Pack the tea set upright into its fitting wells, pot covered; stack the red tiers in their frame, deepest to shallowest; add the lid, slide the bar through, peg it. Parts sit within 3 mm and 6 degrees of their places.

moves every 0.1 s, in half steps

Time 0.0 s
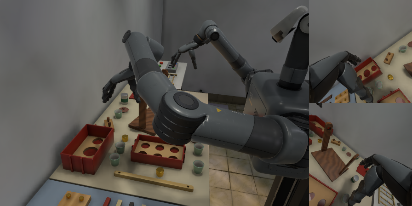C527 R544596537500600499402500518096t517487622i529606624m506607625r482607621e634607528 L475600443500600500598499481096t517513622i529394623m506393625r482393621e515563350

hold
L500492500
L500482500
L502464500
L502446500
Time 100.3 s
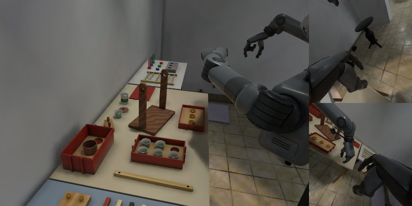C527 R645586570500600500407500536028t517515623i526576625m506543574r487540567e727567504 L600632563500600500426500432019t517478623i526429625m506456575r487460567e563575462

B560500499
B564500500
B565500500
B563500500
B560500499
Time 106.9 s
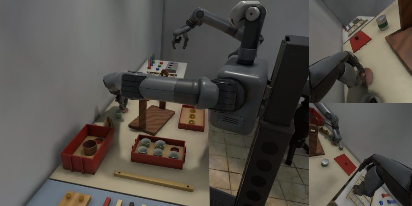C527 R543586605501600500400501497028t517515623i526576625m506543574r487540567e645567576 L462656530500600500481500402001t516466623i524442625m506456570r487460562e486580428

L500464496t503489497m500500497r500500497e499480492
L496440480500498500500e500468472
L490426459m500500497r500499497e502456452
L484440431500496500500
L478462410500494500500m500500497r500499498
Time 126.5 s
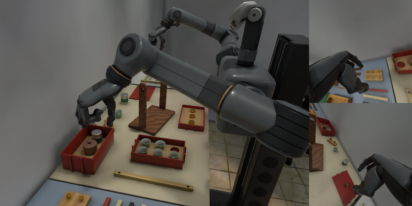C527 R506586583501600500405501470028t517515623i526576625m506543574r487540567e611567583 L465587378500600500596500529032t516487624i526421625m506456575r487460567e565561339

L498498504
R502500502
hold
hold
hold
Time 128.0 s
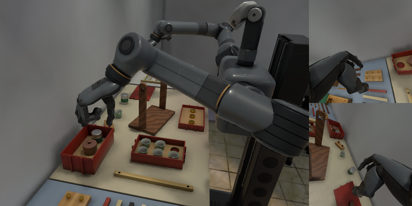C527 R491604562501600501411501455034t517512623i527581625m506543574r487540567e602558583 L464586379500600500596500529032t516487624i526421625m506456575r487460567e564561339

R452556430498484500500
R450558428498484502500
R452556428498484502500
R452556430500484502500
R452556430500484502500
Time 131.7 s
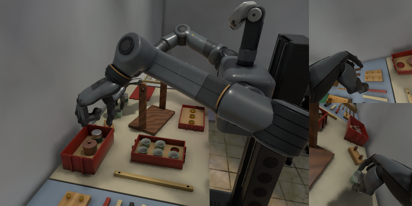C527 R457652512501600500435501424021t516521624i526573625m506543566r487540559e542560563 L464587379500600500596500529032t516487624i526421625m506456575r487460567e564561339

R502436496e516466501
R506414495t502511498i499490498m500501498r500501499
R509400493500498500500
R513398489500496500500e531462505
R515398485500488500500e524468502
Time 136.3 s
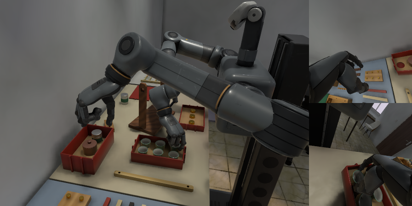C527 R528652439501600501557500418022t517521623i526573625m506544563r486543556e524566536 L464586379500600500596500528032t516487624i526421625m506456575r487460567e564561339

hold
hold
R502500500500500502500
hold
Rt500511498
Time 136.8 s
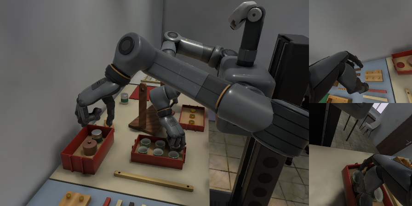C527 R528652439500600501557501418022t517521623i526573625m506544563r486543556e524565536 L464587379500600500596500528032t516487624i526421625m506456575r487460567e564561339

hold
hold
Rt501505499i499495499
R500498500t501500500i500499500
Rt501499500i500501500
Rt501499500i500502500
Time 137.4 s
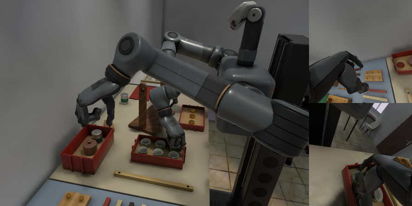C527 R528652439500600501557501418024t516519623i526573625m506544563r486543556e524565536 L464587379500600500596500529032t516487624i526421625m506456575r487460567e564561339

Rt500498500i500503500
Rt500498500i500503500
R502496500i500503500
R502484502i500503500
R496470502i500503500
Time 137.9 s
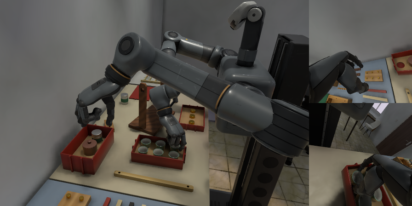C527 R528650439500600501557501418027t517517623i526576625m506544563r486543556e525565537 L464587379500600500596500529032t516487624i526421625m506456575r487460567e564561339

R478454506500506500500i500501500m500499503r500499502
R457442512500514500500t500499500m500500506r500499505
R435446520500522498500m500500506r500499505e516480527
R416458525500526500500m500500506r500499505e514484523
R406462526500528500500m500500505r500499505e512490519
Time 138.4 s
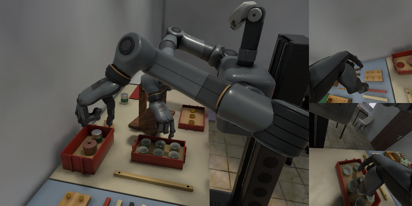C527 R514637443500600501544501410028t517516623i526577625m506544570r487542562e528560543 L464586379500600500596500528032t516487624i526421625m506456575r487460567e564561339

R406464526500530500500m500500504r500499505e509492513
R408462526500532500500m500500503e507492509
R408462526500532500500e504490504
R410460532500530500500e504488502
R415460538500530502500
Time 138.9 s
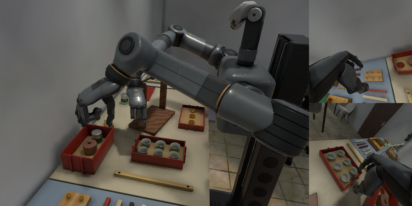C527 R488627451501600500516500401028t517516623i526577625m506544575r487541567e530558545 L464586379500600500596500528032t516487624i526421625m506456575r487460567e564561339

R422456547500532502500
R431452556500534500500
R442448567500534500500e524474522
R450448575500534502500e531470527
R463450580500532502500e535474535
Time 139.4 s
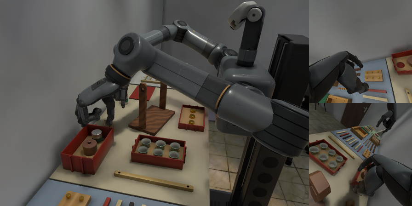C527 R470613468501600500484500401028t517516623i526577625m506544575r487541567e536553551 L464587379500600500596500529032t516487624i526421625m506456575r487460567e564561339

R471450587500530500500e539476537
R478448588502530500500
R480450588502530500500
R481450586500530500500
R486450588500530500500e542480526
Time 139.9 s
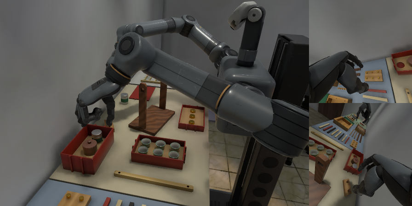C527 R463599492501600500456500410028t517516623i526577625m506544575r487541567e547548561 L464587379500600500596500528032t516487624i526421625m506456575r487460567e564561339

R496450591500532500500e549478528
R508452590502534500500e557482533
R526458588502534500500e565484534
R540462585500532500500e576490538
R551468582500532500500e582498539
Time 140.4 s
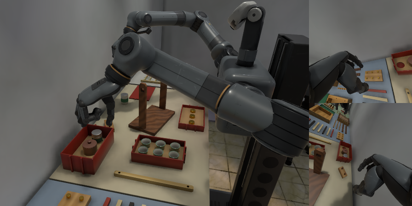C527 R467587517500600499430500429028t517516623i526577625m506544575r487541567e564543570 L464587379500600500596500528032t516487624i526421625m506456575r487460567e564561339

R561472577502532498500e586504537
R569474572502530498500e589512532
R572476570500530500500
R572476568500530500500
R572476568502528498500
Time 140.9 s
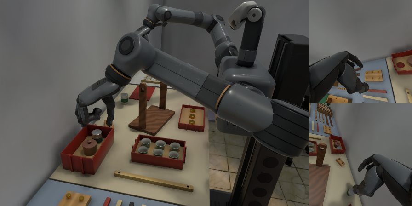C527 R486580537500600499412499453028t517516623i526577625m506544575r487541567e589548580 L464587379500600500596500528032t516487624i526421625m506456575r487460567e564561339

R570478566502528498500
R561484559500526498500
R540500539500516498500
R520516520502508498500
R505516508
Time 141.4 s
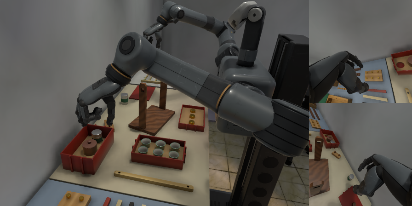C527 R499578550500600499404500471028t517516623i526577625m506544575r487541567e604557582 L464586379500600500596500528032t516487624i526421625m506456575r487460567e564561339

hold
R500500498
hold
hold
hold
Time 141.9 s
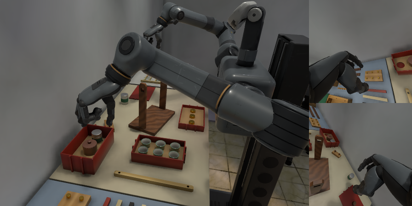C527 R499579550501600500404501471028t517516623i526577625m506544575r487541567e604557582 L464586379500600500596500529032t516487624i526421625m506456575r487460567e564561339

B496500500
B483500499
B468500499
B458500500
B457500501
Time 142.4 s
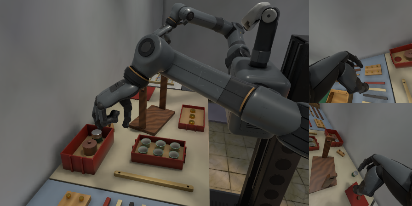C527 R514579547501600500404501471028t517516623i526577625m506544575r487541567e616557580 L479586376500600500596500528032t516487624i526421625m506456575r487460567e576561337

B466500500
B483500500
B496500493
B501500478
L496502502 B501500458
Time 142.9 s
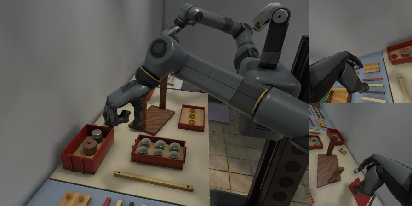C527 R523579550501600500403501475028t517516623i526577625m506544575r487541567e628557578 L481587381500600500597500524032t516487624i526421625m506456575r487460567e582561336

R508498503 L504496504 B500500445
B500500442
B500500448
B500500462
B500500482
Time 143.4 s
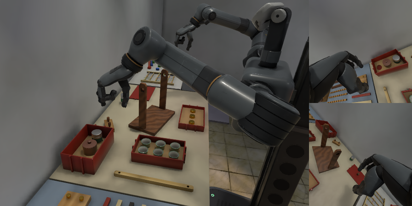C527 R544579567501600499400501493028t517516623i526577625m506544575r487541567e653557574 L471587409500600500600500506032t516487624i526421625m506456575r487460567e560561347

L502500496
R500498496
L502500498
hold
hold
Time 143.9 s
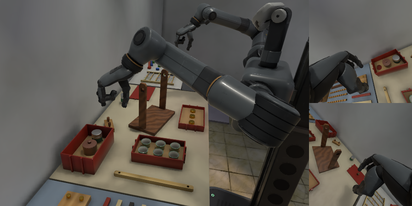C527 R543579566501600500400501493028t517516623i526577625m506544575r487541567e653557574 L471587408500600500600500506032t516487624i526421625m506456575r487460567e560561347

hold
hold
L499506514500502500500t500503500i500496500
L497512534500504500500
L495520559500506500500
L495528579500508500500
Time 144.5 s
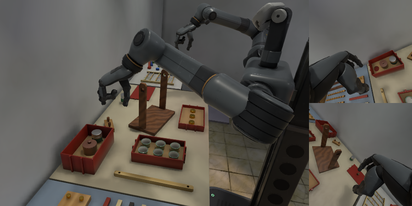C527 R544579566501600500400501493028t517516623i526577625m506544575r487541567e653557574 L471589415500600500600500504036t516489624i527418625m506456575r487460567e556560348

L494532591500508500500
L492534595500510500500
L492534597500510500500
L492534597500510502500
L492534597502510502500
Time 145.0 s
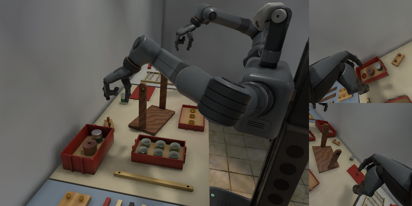C527 R544579566501600500400501493028t517516623i526577625m506544575r487541567e653557574 L469599442500600499600500494037t516490624i527417625m506456575r487460567e538557359

L494534597502510500500e443494555
L494534597500510500500
L492532597500510502500
L492536597502510502500
L492536595502512502500
